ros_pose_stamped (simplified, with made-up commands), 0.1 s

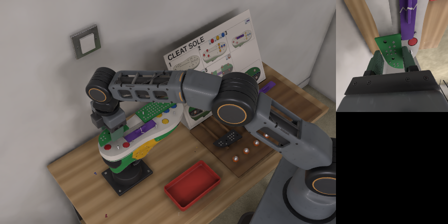R 638 153 239, 1 0 -100, -95 31 -1, 46. Camera 141 633 1118, 34 -54 -77, -85 -52 -1
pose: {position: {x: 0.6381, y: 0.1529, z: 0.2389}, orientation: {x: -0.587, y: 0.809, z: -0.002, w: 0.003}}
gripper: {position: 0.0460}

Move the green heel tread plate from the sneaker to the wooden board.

pose: {position: {x: 0.6142, y: 0.1269, z: 0.2588}, orientation: {x: -0.587, y: 0.809, z: -0.002, w: 0.003}}
gripper: {position: 0.0382}
